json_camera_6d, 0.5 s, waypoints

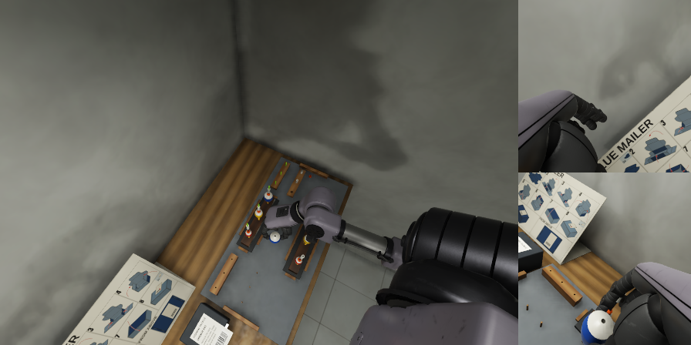R 51 206 774, -3 66 75, -98 -16 10, 19, tips 15 23 124, 22 68 126, 5 45 66, -12 41 59, -27 39 54. L -434 444 428, 0 50 87, 81 51 -29, 96, tips 15 12 123, 26 -105 124, 5 -106 125, -16 -106 122, -40 -102 103. Base. Head -54 60. Camera 987, 0 -50 -87
{"right": {"position": [0.051, 0.206, 0.774], "rotation": [-0.180, 0.733, -0.656, -0.983, -0.157, 0.095], "gripper": 0.019, "thumb": [0.015, 0.023, 0.124], "index": [0.022, 0.068, 0.126], "middle": [0.005, 0.045, 0.066], "ring": [-0.012, 0.041, 0.059], "little": [-0.027, 0.039, 0.054]}, "left": {"position": [-0.434, 0.444, 0.428], "rotation": [0.584, -0.705, 0.404, 0.812, 0.506, -0.291], "gripper": 0.096, "thumb": [0.015, 0.012, 0.123], "index": [0.026, -0.105, 0.124], "middle": [0.005, -0.106, 0.125], "ring": [-0.016, -0.106, 0.122], "little": [-0.040, -0.102, 0.103]}, "base": [0.000, 0.000, 0.000], "head": [-0.948, 1.052]}

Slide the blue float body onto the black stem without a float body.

{"right": {"position": [0.051, 0.206, 0.774], "rotation": [-0.174, 0.735, -0.655, -0.984, -0.152, 0.091], "gripper": 0.004, "thumb": [0.016, 0.029, 0.123], "index": [0.022, 0.062, 0.125], "middle": [0.005, 0.045, 0.066], "ring": [-0.011, 0.041, 0.059], "little": [-0.027, 0.039, 0.054]}, "left": {"position": [-0.433, 0.444, 0.427], "rotation": [0.583, -0.705, 0.403, 0.812, 0.507, -0.289], "gripper": 0.096, "thumb": [0.015, 0.012, 0.123], "index": [0.026, -0.105, 0.124], "middle": [0.005, -0.106, 0.125], "ring": [-0.016, -0.106, 0.122], "little": [-0.040, -0.102, 0.103]}, "base": [-0.009, -0.032, -0.133], "head": [-0.947, 1.052]}
